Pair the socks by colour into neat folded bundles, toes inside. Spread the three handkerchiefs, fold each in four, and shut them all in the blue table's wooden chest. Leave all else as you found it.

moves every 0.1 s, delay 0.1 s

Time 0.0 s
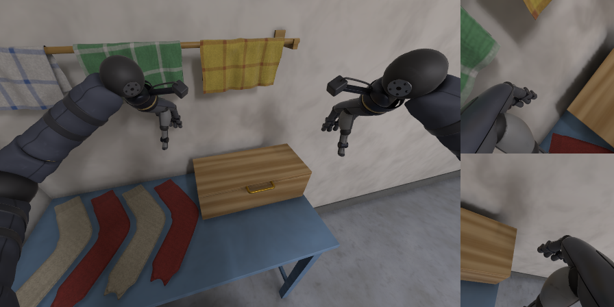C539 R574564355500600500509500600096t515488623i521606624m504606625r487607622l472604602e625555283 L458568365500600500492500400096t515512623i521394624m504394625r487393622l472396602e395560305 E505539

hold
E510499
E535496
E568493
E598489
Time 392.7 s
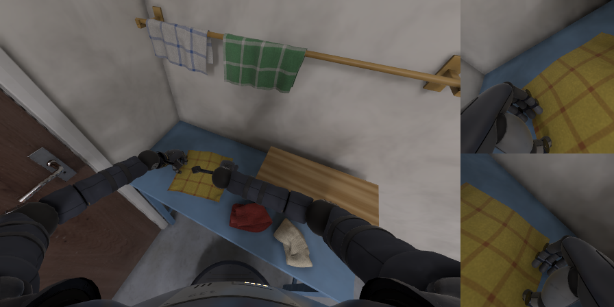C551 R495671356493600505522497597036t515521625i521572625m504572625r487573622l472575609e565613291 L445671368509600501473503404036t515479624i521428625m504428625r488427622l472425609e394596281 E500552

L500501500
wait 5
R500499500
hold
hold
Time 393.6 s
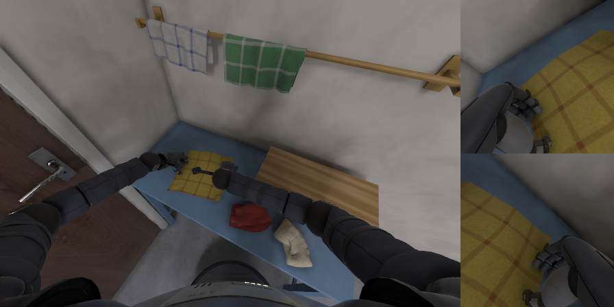C551 R495671356493600505522496597036t515521625i521572625m504572625r487573622l472575609e565613291 L446672368509600501473503404036t515479624i521428625m504428625r488427622l472425609e395596281 E500552

hold
R500501500
R500502500 L500501500
R500502500 L500503500
R500503500 L501503499
R500503500 L501502499
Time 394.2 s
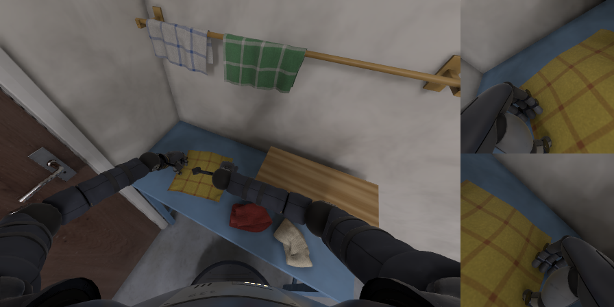C551 R495672356493600505522496597036t515521625i521572625m504572625r487573622l472575609e564613291 L446672368509600501473503404036t515479624i521428625m504428625r488427622l472425609e395596281 E500552

R500502500 L500502500
R500503500t500500499 L500503500
Lt500500501
hold
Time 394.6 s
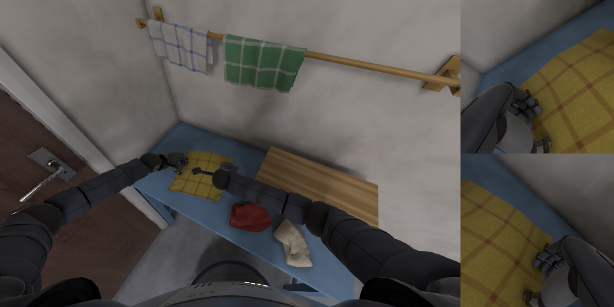C551 R495673356493600505522497597036t515521624i521572625m504572625r487573622l472575609e564613291 L446672369509600501473504404036t515479624i521428625m504428625r488427622l472425609e395596282 E500552

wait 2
Rt500503501i500495500m500495500r500495500l500496500 Lt501494500i500504500m500505500r500506500l500505500
hold
Rt500504500i500495500m500495500r500495500l500495500 Li500504500m500505500r500506500l500505500
Rt500505500i500494500m500494500r500495500l500495500 Lt500494500i500504500m500506500r500506500l501505500
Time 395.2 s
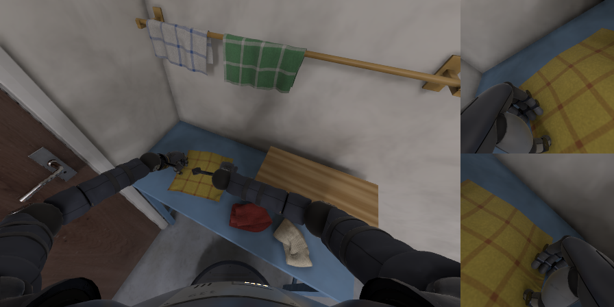C551 R495673356492600505522497598030t515523625i521568625m504568625r487568622l472571609e564613292 L446672369509600501473503404028t515475625i521431625m504432625r488432622l472430609e395596282 E500552

Rt500506500i500495500m500495500r500495500l500495500 Li500504500r500506500l501505500
R501503501i500494500m500494500r500495500l500495500 Lt500494500i500504500m500506500r500506500l500506500
Rt500505500i500494500m500494500r500495500l500495500 Lt500494499i500504500m500506499r500506500l500505500
Rt500506500i500494500m500494500r500495500l500494500 Lt500494499i500504500m500506499r500506500l500505500
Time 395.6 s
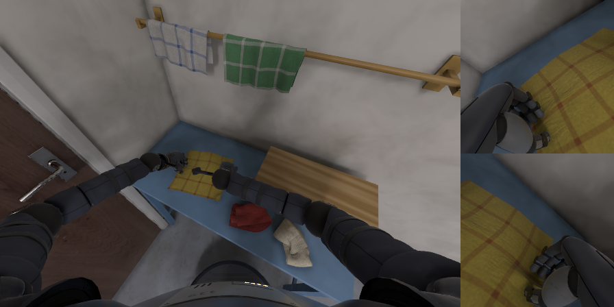C551 R495673356492600505522497598019t515528625i521561626m504562626r487563622l472565609e564613291 L446672369509600501473503404018t515470625i521436625m504438626r488439622l472436609e395596282 E500552

Rt500506500i500494500m500494500r500495500l500494500 Lt500495500i500504500m500505500r500506500l500506500
Rt500506500i500494500m500494500r500495500l500494500 Lt500496500i500505500m500504500r500506500l500506500
Rt500506500i500494500m500494500r500495500l500494500 L500504500t500496500i500505500m500504500r500506500l500506500
Rt500506500i500493499m500495500r500494500l500494500 Lt500495500i500505500m500505500r500506499l500506500
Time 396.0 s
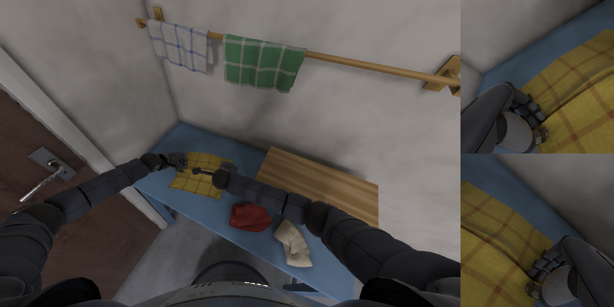C551 R495673357492600505522496597005t515534625i521554626m504554625r487556622l472558609e564613291 L446672369509600501473504404007t515465624i521442625m504445625r488447622l472443609e395596282 E500552

Rt500506500i500493499m500495500r500494500l501494500 Lt500495500i500505500r500505499l500506500
Rt500508499m500495500r500494500l501494500 Lt500495500i500505500m500504500l500505500
Rt500508498m500498499r500495500 Lt500494500i500505500m500505500
Rt500514495i499492497m501496498 L499504500t500495500i500506499
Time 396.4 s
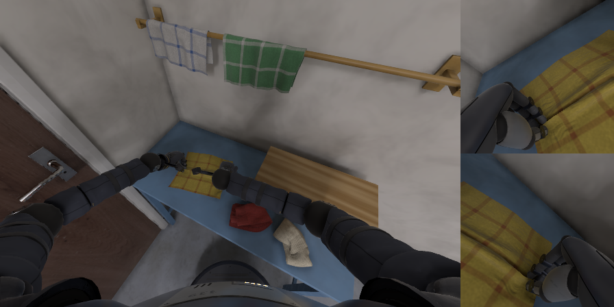C551 R495672357492600506522496597000t516536626i522550625m504549626r487549622l472550610e564613292 L446672369510600501473504404000t515462625i521447626m504448625r488453621l472450610e395596282 E500552

Rt501520493i498490496m501495497 L499504499t500495499i500504499m500501500
R501504500t501520493i498490496 L499504499t500488496i499505498m500503498
Lt501482494i499508497m501505498
Lt501479492i499510496m501506497
Lt501480493
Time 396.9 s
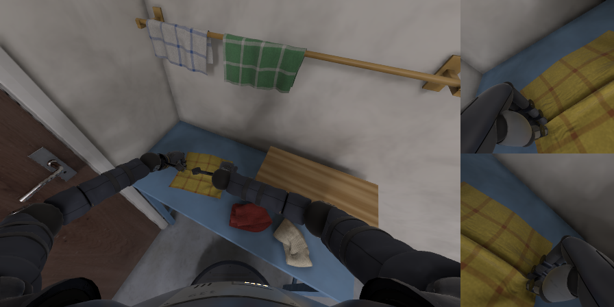C551 R495673357492600505522496597000t515536626i520549625m504549626r487547622l473549610e564613291 L446672369509600501473504404000t516462626i522448626m504449626r488453621l472451610e395596282 E500552

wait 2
R501499500 L499498500
R500493500 L500492500
R500487501500500500500 L500486501
R501484500 L500482501
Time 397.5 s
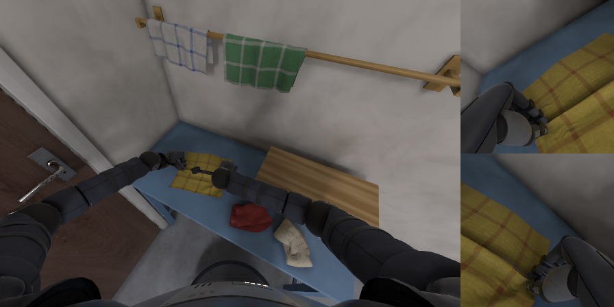C551 R495670356493600505522497597000t515536626i520549625m504548625r487547622l473549610e564613291 L446670368509600501473503404000t515458625i522448626m504452624r488453621l472451610e394596281 E500552

R501483500 L501481500
R500483500 L500482500
R500483501 L500482502
R500483501 L500482503
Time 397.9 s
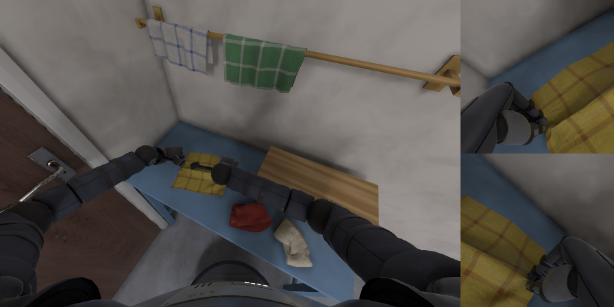C551 R495662356492600505522496597000t515536626i520549625m504548625r487547622l473549610e566612293 L446661369509600501473503404000t514456624i522449626m504451625r488453621l472451610e391592281 E500552

R500483501501501500500 L501481503500501499500t501493497i499505498m500500499r500496500l500496500
R501484501e503495505 L501481503501501499500
R501484501501501501500e503495506 L501483503501501499500t502491497
R501484502501501500500 L501484504501501499500t501495498i499504498m500501500
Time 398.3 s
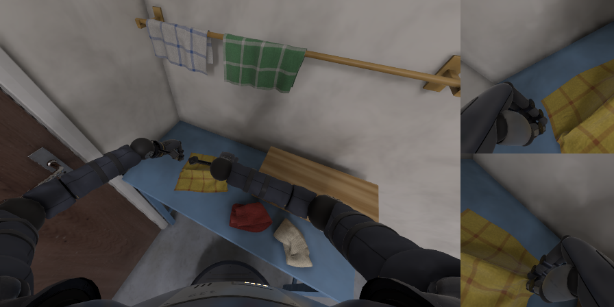C551 R495655357492599507523495597000t515536626i520549625m504548625r487547622l473549610e567610295 L446653371511599502472505404000t514456624i522448626m504450624r488449621l472447610e389589282 E500552

R501484502502501500500 L501484505501501499500t501497499i499503499m500500501
R501485502502502500500 L501486506501501499500i500503499
R501486503 L501486507502501498500
R501486504502502500500 L502485510t500497499i500503499
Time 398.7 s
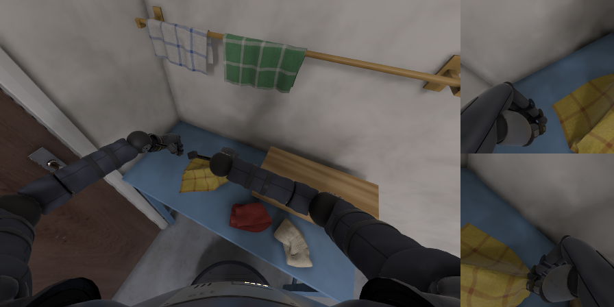C551 R496648358492599509525493596000t515536626i520549625m504548625r487547622l473549610e567609296 L447646373513599504471507405000t515457624i522448626m504450625r488449621l472447610e389587283 E500552

R502485507503502500500 L503486513502501499500
R503485510503502500500 L504488515503501499500
R504487512503503500500 L505490515503501498500
R505490512503503500500 L505493515502502498500
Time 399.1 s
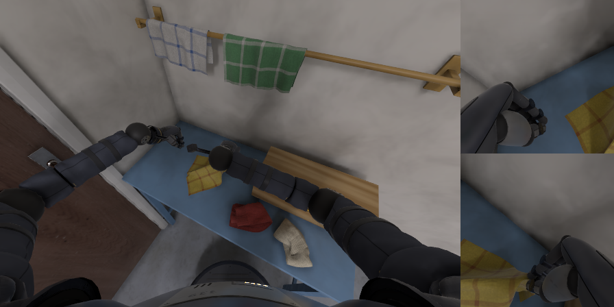C551 R497641362493599514529489595000t515536626i520549625m504548625r487547622l473549610e567607298 L448640380515599507470512405000t514457624i522448626m504450625r488449621l472447610e391586286 E500552

R505493512502503500500 L505496515502502499500t500498499
R506496512502503500500 L507499514502501499500
R506498512502502500500e503495505 L508500514501501499500
R507500513502502500500 L507500515501502499500t500497498e510497512
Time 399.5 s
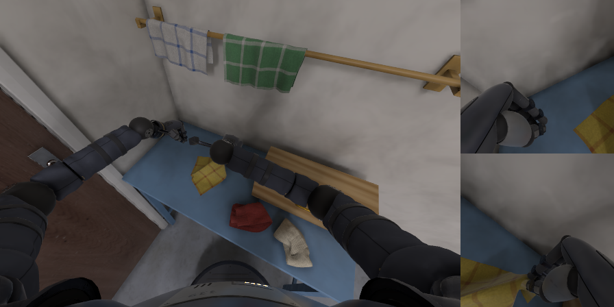C551 R499639368493598517533486593000t515536626i520549625m504548625r487547622l473549610e567605300 L451639386517598509467514406000t514457624i522448626m504450625r488449621l472447610e395586291 E500552

R508500513502502500500 L507500515501502499500
R508500514502502500500 L508500515501501499500m500501500
R508500514 L508500515501501499500
R507500514501501500500 L508500516501502500500t500496499
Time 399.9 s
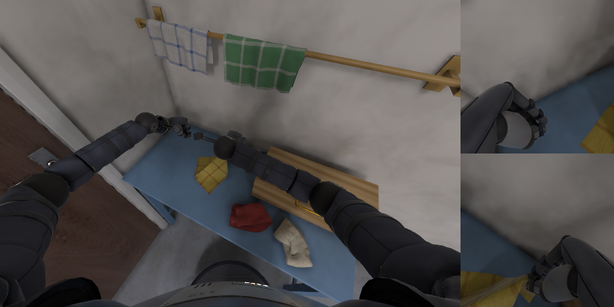C551 R503639374494598520535483592000t515536626i520549625m504548625r487547622l473549610e567604301 L455640393519598510465516408000t514458623i522449626m504451625r488449621l472447610e400586296 E500552

R506500512 L507500514501502500500
R505500509501501501500 L505500509
L502499504
L501499501
